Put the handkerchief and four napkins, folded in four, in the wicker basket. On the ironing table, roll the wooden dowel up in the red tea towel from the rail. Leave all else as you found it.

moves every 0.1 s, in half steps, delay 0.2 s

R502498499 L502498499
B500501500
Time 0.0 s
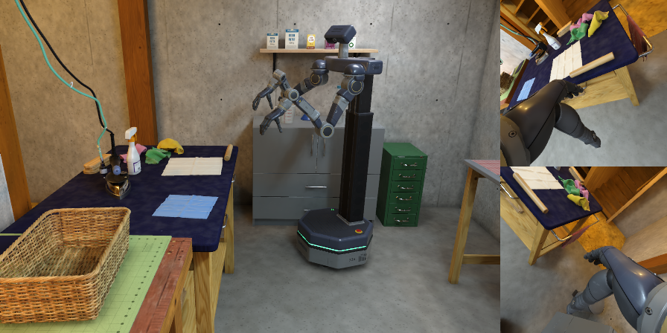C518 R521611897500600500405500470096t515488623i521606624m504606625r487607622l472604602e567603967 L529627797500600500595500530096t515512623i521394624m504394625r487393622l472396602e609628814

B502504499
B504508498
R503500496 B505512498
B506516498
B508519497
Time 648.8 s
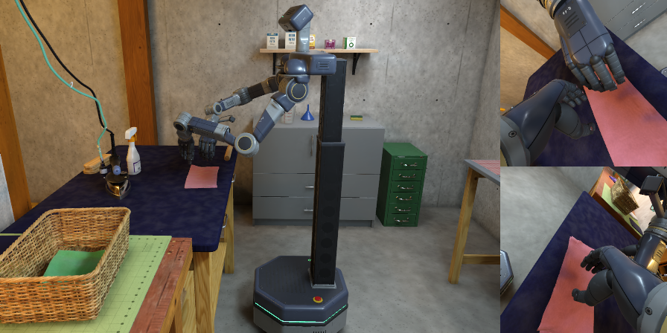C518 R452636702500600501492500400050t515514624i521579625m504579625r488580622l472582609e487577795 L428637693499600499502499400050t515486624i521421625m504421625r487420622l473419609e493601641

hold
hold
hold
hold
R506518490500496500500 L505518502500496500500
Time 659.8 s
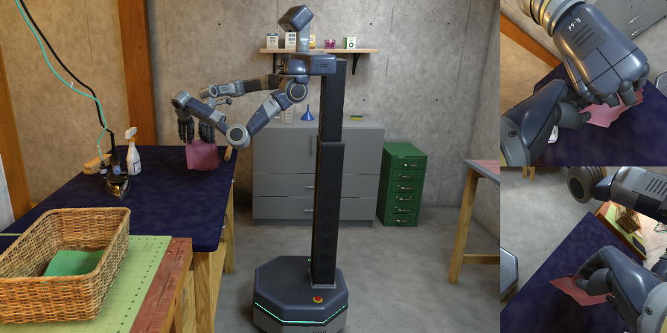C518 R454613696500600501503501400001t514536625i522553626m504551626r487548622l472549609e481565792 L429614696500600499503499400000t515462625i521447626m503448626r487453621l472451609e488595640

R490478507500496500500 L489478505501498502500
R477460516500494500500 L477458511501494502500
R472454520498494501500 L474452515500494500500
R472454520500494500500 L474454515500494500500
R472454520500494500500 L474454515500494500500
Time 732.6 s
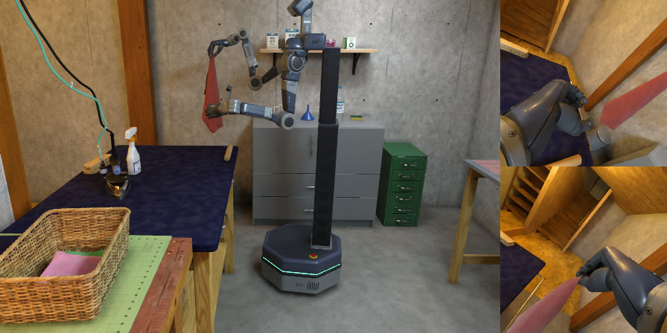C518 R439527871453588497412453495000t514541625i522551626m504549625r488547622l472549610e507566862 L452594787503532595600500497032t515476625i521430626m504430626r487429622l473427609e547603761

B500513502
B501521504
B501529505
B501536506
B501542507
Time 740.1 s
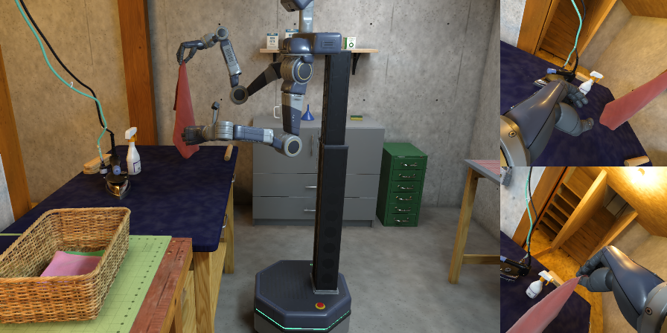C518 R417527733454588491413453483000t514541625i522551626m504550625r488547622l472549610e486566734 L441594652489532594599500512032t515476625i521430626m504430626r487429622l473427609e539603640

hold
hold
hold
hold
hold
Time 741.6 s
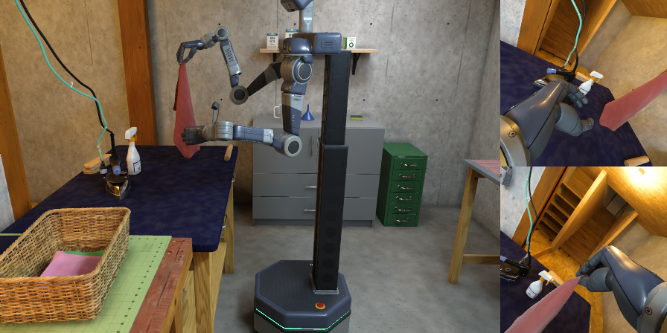C518 R417527733454588491413453483000t514541625i522551626m504550625r488547622l472549610e486566734 L441594652489532594599500512032t515476625i521430626m504430626r487429622l473427609e539603640

hold
hold
hold
hold
hold
hold
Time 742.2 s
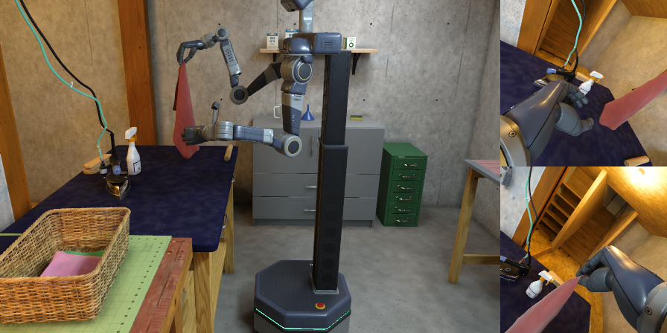C518 R417527733454588491413453483000t514541625i522551626m504550625r488547622l472549610e486566734 L441594652489532594599500512032t515476625i521430626m504430626r487429622l473427609e539603640

hold
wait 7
R504498498502492499500 L496510520500502500500
R502498495505486497500 L491522536500504500500
R500498496508484498500 L489526541500506500500
R501500497508482498500 L489524541500506500500
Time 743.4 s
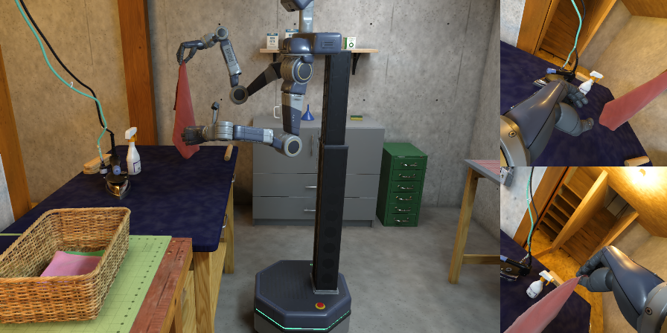C518 R417527733455589490414454479000t514541625i522551626m504550625r488547622l472549610e485565735 L440595655490532594599500510032t515476625i521430626m504430626r487429622l473427609e539603641

R503500496505482497500 L490522538501506502500
R502498495505484497500 L491522536503504501500t500501500
R502498495508484498500 L493520535502504499500
R502498495508482498500 L494520532500506500500
R503498496505482497500 L491518531500506500500
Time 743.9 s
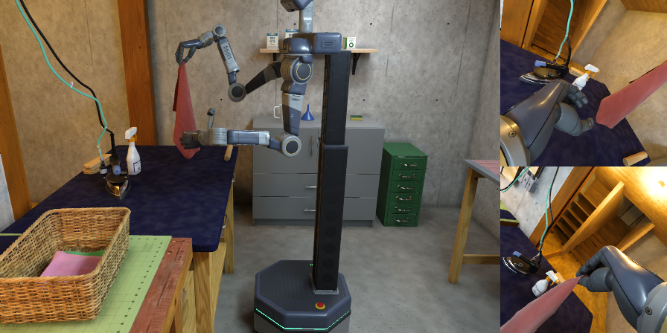C518 R417527731459590489417458464000t514541625i522551626m504550626r488547622l472549610e483562737 L437602665495531595600500505032t515477625i521430626m504430626r487429622l473427609e539603641

R501498497505484497500 L493518530500506500500
R500498496505484497500 L494518529500504500500
R503498496506484499500 L494516528501504502500
R503498496508484498500 L493514526501506502500
R501498497508482498500 L494514523500506500500i500499500m500499500r500499500
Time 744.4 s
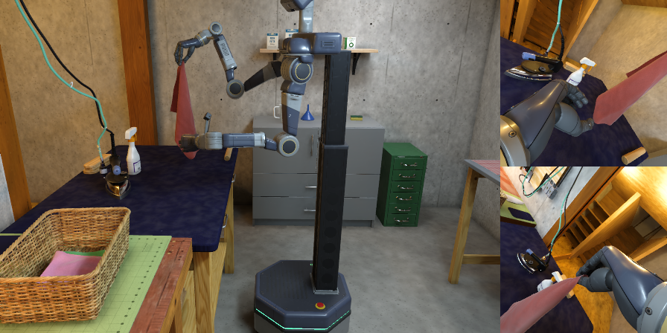C518 R416527730463592488424463446000t514541625i522551626m504550626r488547622l472549610e481558739 L435608674501530595600500499033t515477625i521430626m504430626r487429622l473427609e536603641

R501498497509478505500 L495514522502506499500
R503500496509476509500 L496512520502506499500
R504500498510474511500 L495510518500504500500
R504500498512474512500 L497510517500504500500
R504498498512474512500 L499508516500506500500
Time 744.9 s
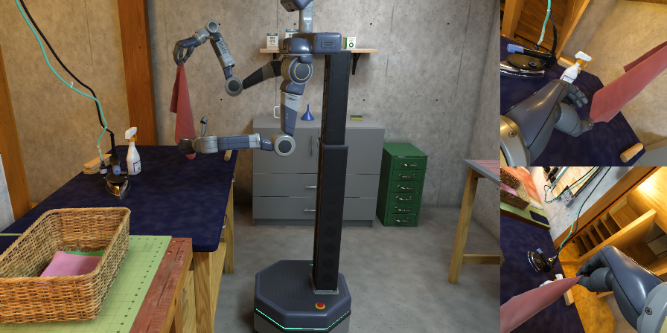C518 R416527729462592489438466429000t514542625i522551626m504550626r488547622l472549610e480556742 L433612680506529596600500493033t515477625i521429626m504429626r487428622l473427609e532602640

R503498496511474513500 L498506514501506502500
R503500496511474513500 L496506511501504502500
R504500498511474513500 L498506510500504500500l500499500
R504498498512474510500 L500504509500506500500
R504498498512474510500 L499502507502506499500
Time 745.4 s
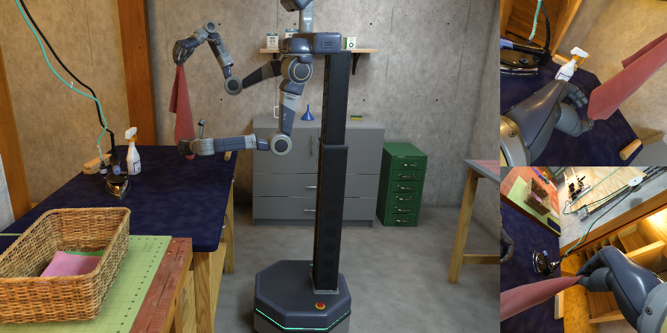C518 R416527728455588489460469414000t514542625i522551626m504550626r488547622l472549610e479556744 L432614684510528595599500489033t515477625i521429626m504429626r487428622l473427609e530602639

R502500499511474513500 L500500504502506499500
R502500499511474513500 L501500502500506500500
R504498498512472512500
R504498498512472512500
R502500499511474513500
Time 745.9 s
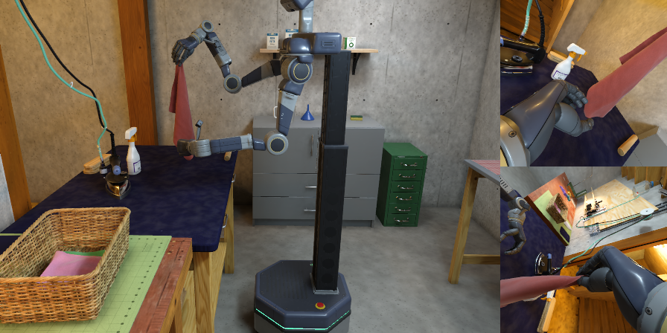C518 R415527727448584486490477403000t514542625i522551626m504550626r488547622l472549610e478553748 L431615686516528595599500483033t515477624i521429626m504429626r487428622l473426609e526601639

R502500499510476511500e498492523
R503500501505486506500
L503500501
R504498500500500500500
R504498498
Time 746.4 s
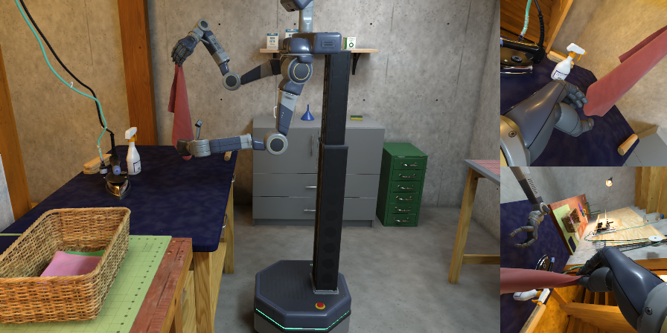C518 R415527727443580482510485402000t514542625i522551626m504550626r488547622l472549610e477551752 L431615685516528595599500483033t515477624i521429626m504429626r487428622l473426609e526601639

hold
hold
R504498498
R504500498
hold
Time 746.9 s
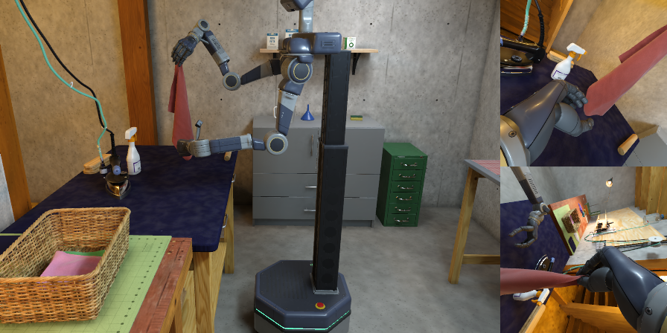C518 R415527727444581482510485402000t514542625i522551626m504550626r488547622l472549610e477551751 L431615686516528595599500483033t515477624i521429626m504429626r487428622l473426609e526601639

hold
hold
hold
hold
hold
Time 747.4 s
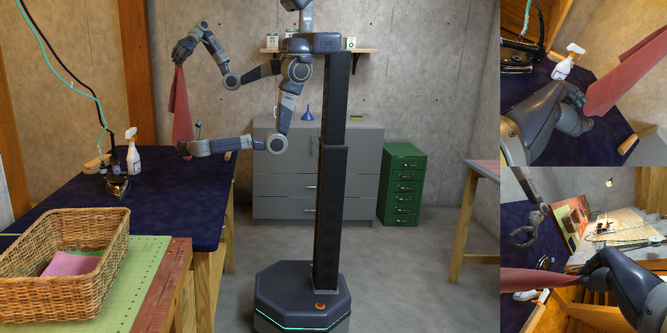C518 R415527727444581482510485402000t514542625i522551626m504550626r488547622l472549610e477551751 L431615686516528595599500483033t515477624i521429626m504429626r487428622l473426609e526601639

hold
hold
hold
hold
hold
hold
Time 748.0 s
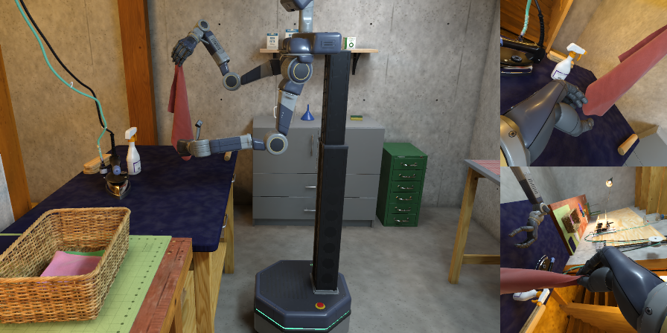C518 R415527727444581482510485402000t514542625i522551626m504550626r488547622l472549610e478551751 L431615686516528595599500483033t515477624i521429626m504429626r487428622l473426609e526601639

hold
hold
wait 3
R513496494500490500500e500498513 L503498487500506500500t500501500
R523496489500478500500e499494525 L502494477500514500500
R526496489500476500500e500494527 L501492475501516502500
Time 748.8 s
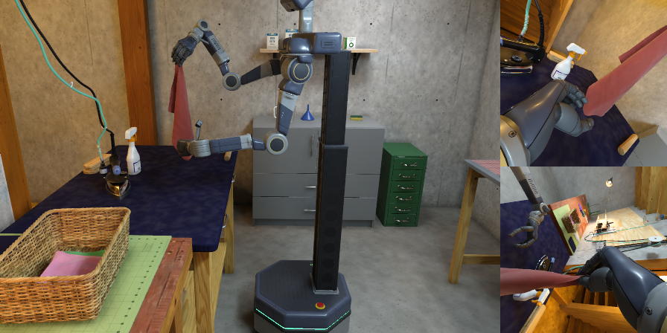C518 R415527727444581482510485402000t514542625i522551626m504550626r488547622l472549610e477551751 L431615686516528595599500483033t515477624i521429626m504429626r487428622l473426609e526601639

R524496490500476500500e500492522 L502494477500514500500r500499500
R523498489500476500500e499492521 L503494479500514500500
R525498488500476500500e500492522 L502492481500516500500
R526496489500476500500e501492520 L502494481500516500500
R525496488500476500500e500488518 L501494484500514500500i500499500m500499500l500499500
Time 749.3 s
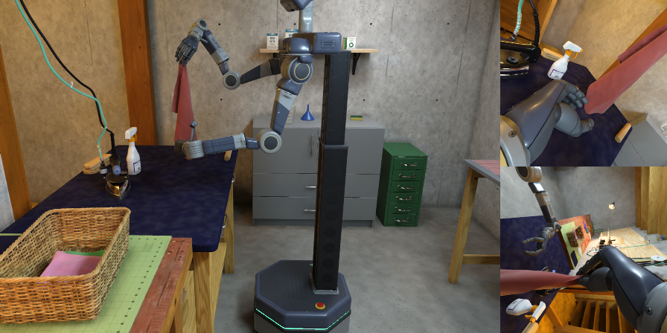C518 R422527722449581469533486407000t514542625i522551626m504550626r488547622l472549610e477549759 L431614679530527591595500469034t515478624i521429626m504429626r487428622l473426609e516597634

R525498488500476500500e499488516 L501496488500514500500
R523496489500476500500e499488512 L502496490498516501500
R525496488499476498500e497484513 L502496495498516501500
R525498488499476498500e501486520 L501496497500514500500
R524498490500476500500e501482524
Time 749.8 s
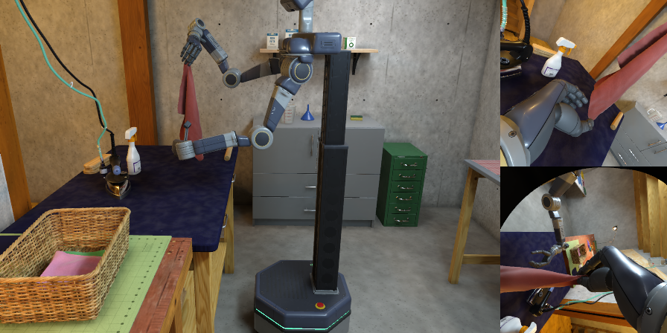C518 R428526719458581459554486417000t514542625i522551626m504550626r488547622l472549610e477546763 L432613674543528586589500455035t515478624i521428626m504428626r487427622l473425609e507591631

R524496490500476500500e502482521
R525496488498476501500e500480518
R524496486498476501500e500478518
R524496486500476500500e502476517
R523498489500478500500e501472520
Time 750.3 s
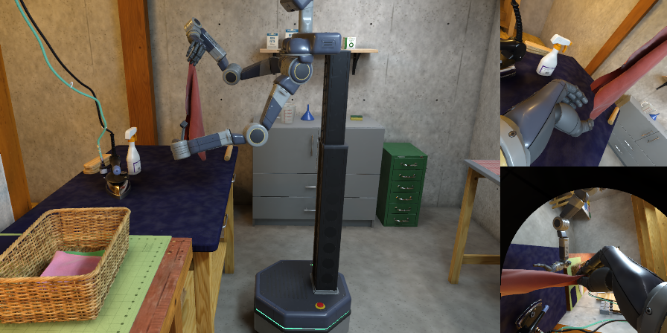C518 R435525715469580450572486432000t514542625i522551626m504550626r488547622l472549610e478542769 L432613674547528584587500451035t515478624i521428626m504428626r487427622l473425609e505590630

R523498489500478500500e501474515
R522498489500478500500e498470510
R514496493500486500500e498476505
R508498498
hold
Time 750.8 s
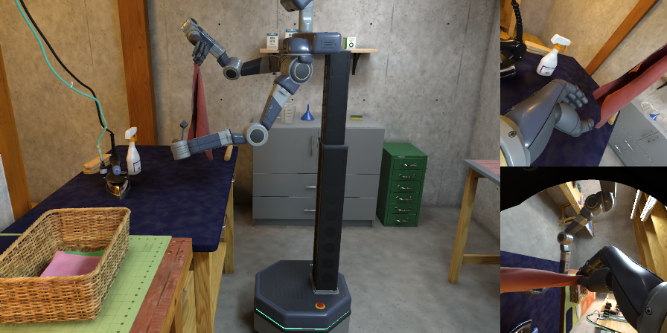C518 R440525711480581445584486448000t514542625i522551626m504550626r488547622l472549610e478535773 L432613674547528584587500451035t515478624i521428626m504428626r487427622l473425609e505590630

hold
hold
hold
hold
hold
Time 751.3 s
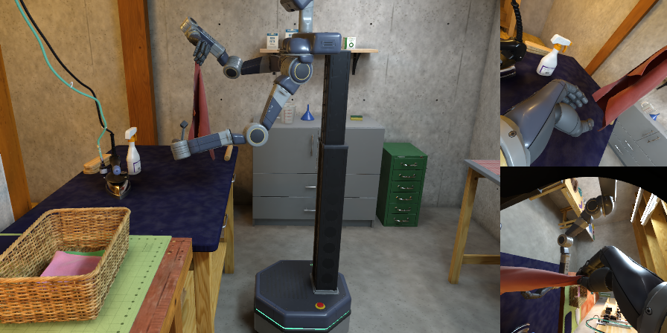C518 R441525711480581444585486449000t514542625i522551626m504550626r488547622l472549610e478535773 L432613674547528584587500451035t515478624i521428626m504428626r487427622l473425609e505590630

hold
hold
hold
hold
hold
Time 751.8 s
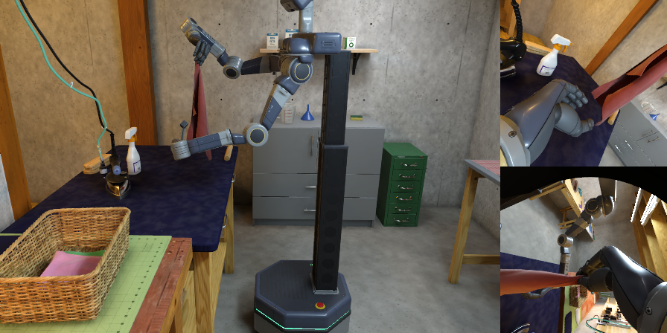C518 R441525711480581444585486449000t514542625i522551626m504550626r488547622l472549610e478535773 L432613674547528584587500451035t515478624i521428626m504428626r487427622l473425609e505590630

hold
hold
hold
hold
hold
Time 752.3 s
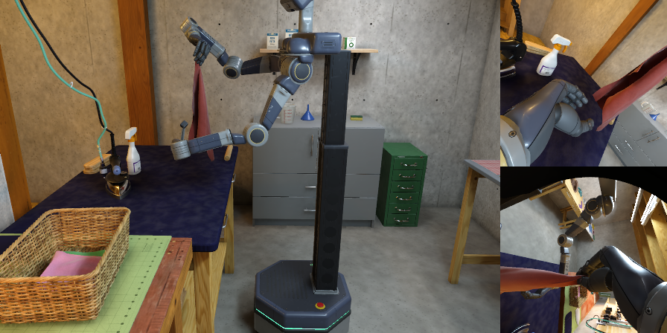C518 R441525711480581444585486449000t514542625i522551626m504550626r488547622l472549610e478535773 L432613674547528584587500451035t515478624i521428626m504428626r487427622l473425609e505590630

hold
hold
hold
hold
hold
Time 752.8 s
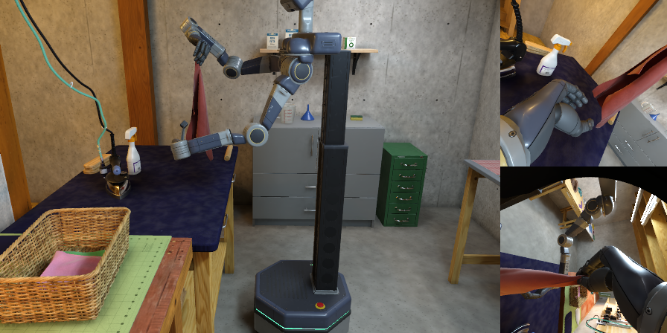C518 R441525711480581444585486449000t514542625i522551626m504550626r488547622l472549610e478535773 L432613674547528584587500451035t515478624i521428626m504428626r487427622l473425609e505590630

hold
hold
hold
hold
hold
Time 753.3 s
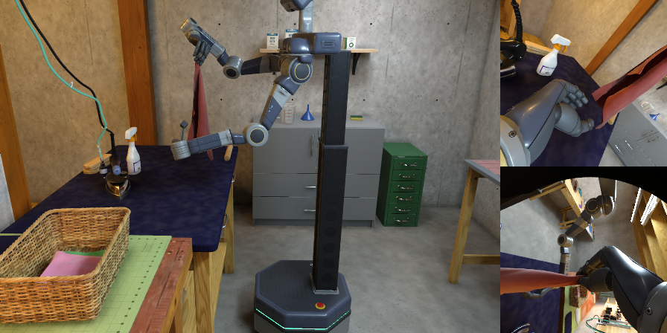C518 R441525711480581444585486449000t514542625i522551626m504550626r488547622l472549610e478535773 L432613674547528584587500451035t515478624i521428626m504428626r487427622l473425609e505590630

hold
hold
hold
hold
hold
hold
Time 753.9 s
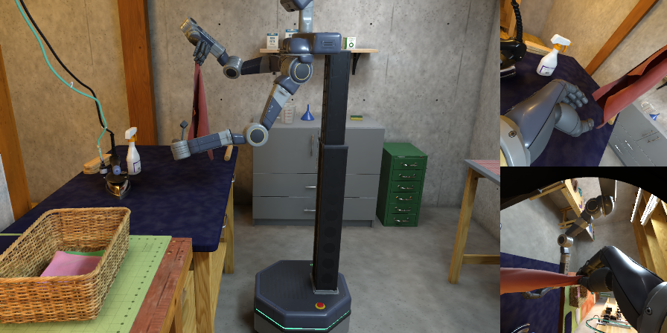C518 R441525711480581444585486449000t514542625i522551626m504550626r488547622l472549610e478535773 L432613674547528584587500451035t515478624i521428626m504428626r487427622l473425609e505590630

hold
hold
hold
R506498499 L503498501500502500500
R515498495500498500500e502494508 L502498508499508503500
R526498489502496499500e505492515 L503498514496512504500
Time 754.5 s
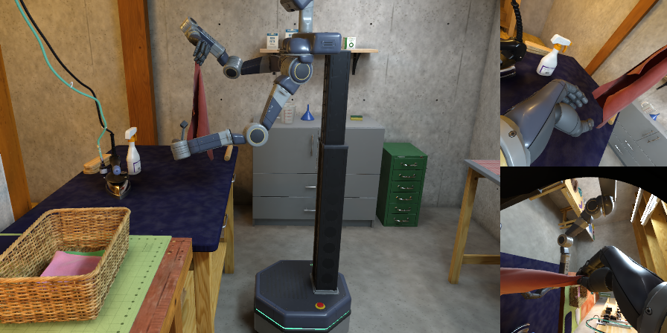C518 R441525711480581444585486449000t514542625i522551626m504550626r488547622l472549610e478535773 L432613674548527583587500450035t515478624i521428626m504428626r487427622l473425609e505590630

R530498488503494501500e504490513 L504498518494514505500
R531498487e503488516 L504496518494516505500
R531500487500496500500e507492519 L503496519496516504500
R530500488502494499500e504486513 L502496517496514504500
R530498488 L503496519494514505500
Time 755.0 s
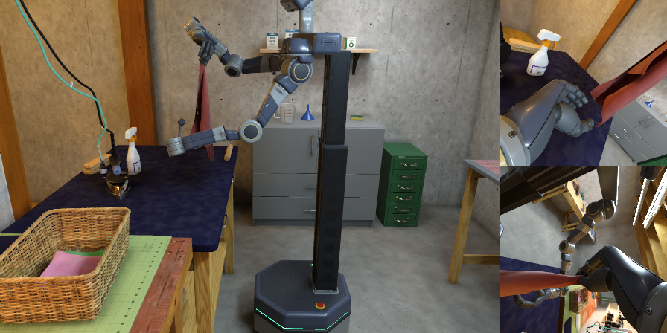C518 R448525707482582445587487452000t514542625i522551626m504550626r488547622l472549610e480533778 L432613678557533575579501439035t515478624i521428626m504428626r487427622l473425609e498585631

R531498487503496501500 L503498519494514505500i500501500m500501500l500501500
R531498485503494501500 L503498519496514504500
R531500485 L504498518495514503500
R531500487500496500500 L503496516496516504500
R528500489500496500500 L503496516496514504500
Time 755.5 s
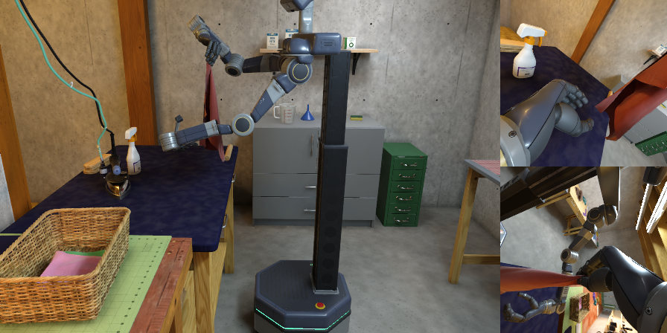C518 R455525704484583446589488456000t514542625i522551626m504550626r488547622l472549610e480533779 L432613683565539565571501429034t515478624i521429626m504429626r487427622l473426609e493580633

R517498494500496500500 L504496512496508502500
R508498498 L504498504498502501500
L504498500
hold
hold
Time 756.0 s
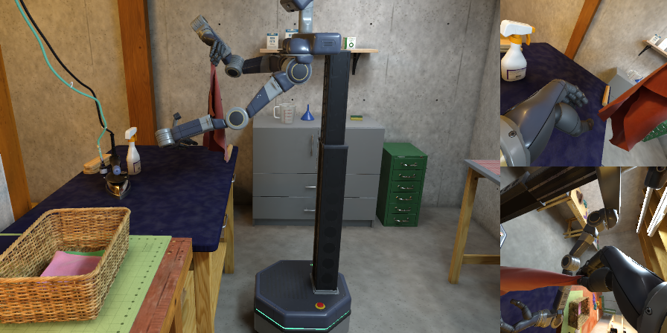C518 R459525702486583446590488458000t514542625i522551626m504550626r488547622l472549610e480534779 L432613685569542559565500424034t515478624i521429626m504429626r487427622l473426609e487575635

hold
hold
L507496501
hold
hold
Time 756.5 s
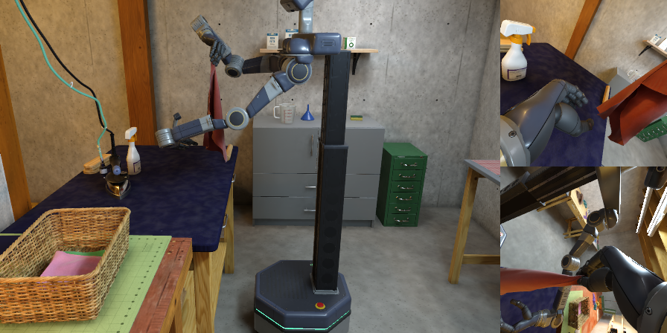C518 R459525702486583446590488458000t514542625i522551626m504550626r488547622l472549610e480534778 L433613685569542559565500424034t515478624i521429626m504429626r487427622l473426609e488576635

hold
hold
hold
hold
hold
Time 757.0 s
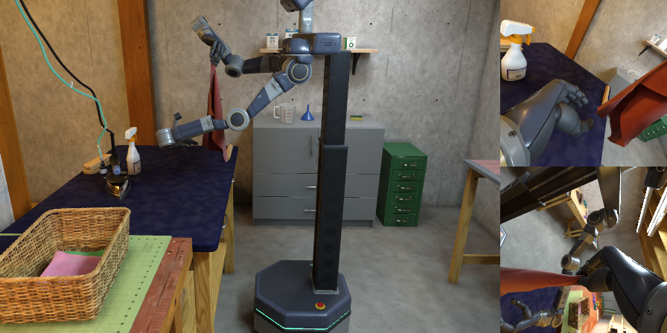C518 R459525702486583446590488458000t514542625i522551626m504550626r488547622l472549610e480534779 L433613685569542559565500424034t515478624i521429626m504429626r487427622l473426609e488576635

hold
hold
hold
hold
hold
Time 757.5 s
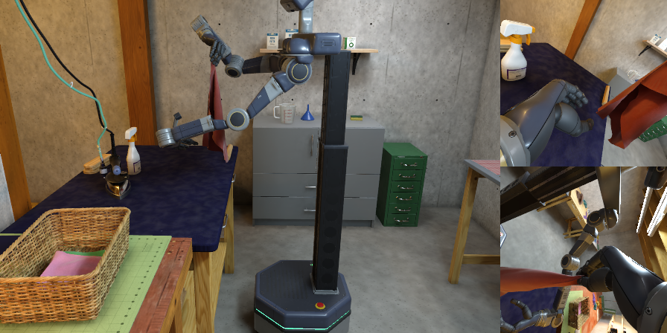C518 R459525702486583446590488458000t514542625i522551626m504550626r488547622l472549610e480534779 L433613685569542559565500424034t515478624i521429626m504429626r487427622l473426609e488576635

hold
hold
hold
L512500512
L520502522
L522504527
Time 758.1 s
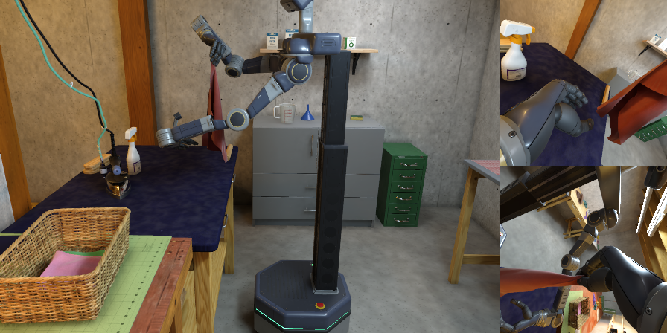C518 R459525702486583446590488458000t514542625i522551626m504550626r488547622l472549610e480534779 L433613685569542559565500424034t515478624i521429626m504429626r487427622l473426609e489577635

L522504527
L521504525
L521504525
L521504525
L521504525
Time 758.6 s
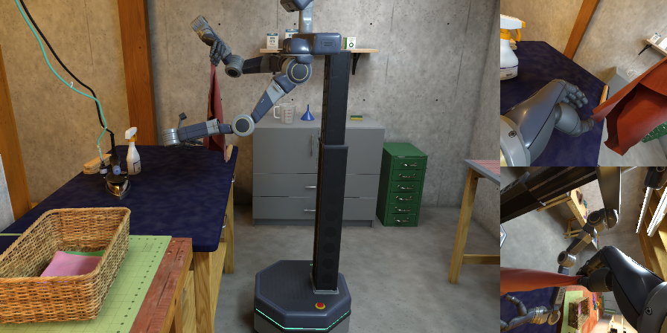C518 R459525702486583446590488458000t514542625i522551626m504550626r488547622l472549610e480534778 L438614693569542559565500424034t515478624i521429626m504429626r487427622l473426609e495584637

L521504525
L519504524
L512500514
L506498504
hold
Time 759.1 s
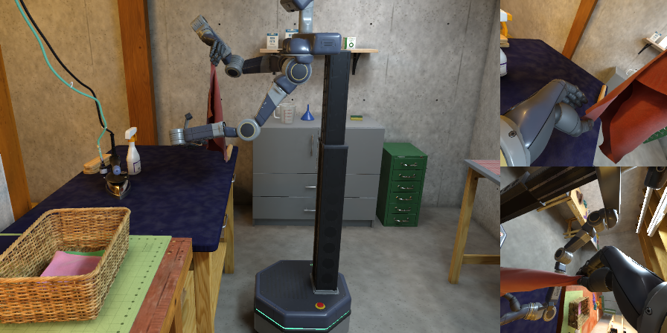C518 R459525702486583446590488458000t514542625i522551626m504550626r488547622l472549610e480534778 L443616699569542559565500424034t515478624i521429626m504429626r487427622l473426609e499588639

hold
hold
hold
L502500499
hold
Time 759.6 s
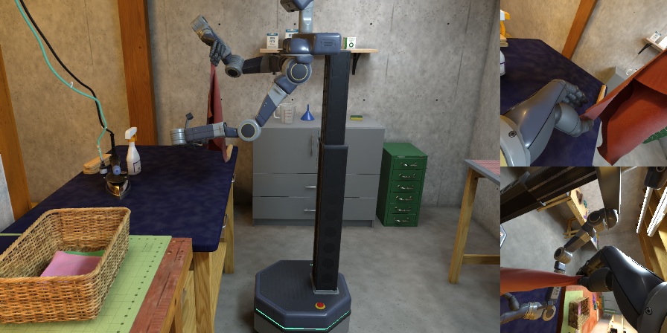C518 R459525702486583446590488458000t514542625i522551626m504550626r488547622l472549610e480534778 L443616700569542559565500424034t515478624i521429626m504429626r487427622l473426609e499588639

L502498499
hold
hold
L505498497t500496500i500503500m500503500r500504500l500503500
L507498496t500495499m500502499r500507500l500506500
L509500496t500497500i500504500m500504500r500503500l500503500
